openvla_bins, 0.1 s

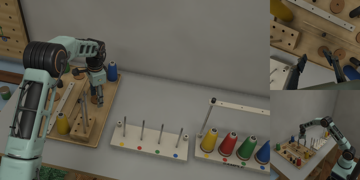R -175 35 1288, -7 70 71, -46 -66 60, 70. Base. Camera 1028, 6 -69 -72

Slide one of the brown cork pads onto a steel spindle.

127 123 132 129 123 123 129 128 128 128
